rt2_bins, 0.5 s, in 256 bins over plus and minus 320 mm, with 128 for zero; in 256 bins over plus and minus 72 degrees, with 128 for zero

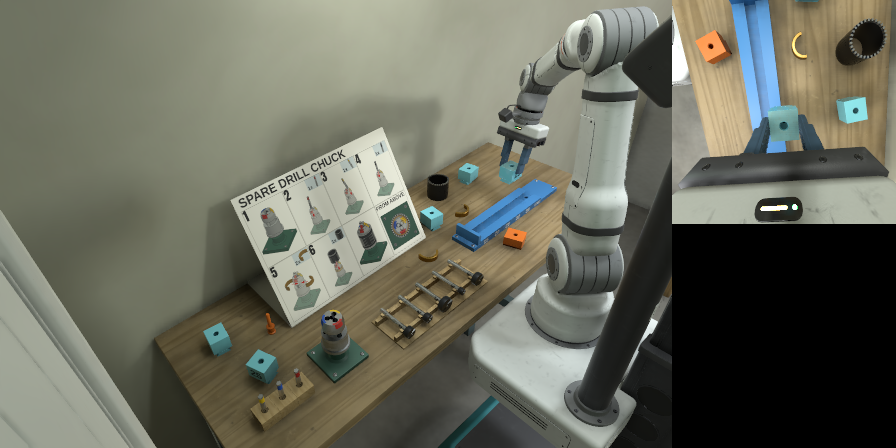R 380 -233 1008, 1 23 -97, 100 -2 0, 39. Base. Camera -199 753 1690, 65 -45 -61, -63 -77 -9

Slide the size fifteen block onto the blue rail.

0 115 102 116 126 127 130 186 128 128 128
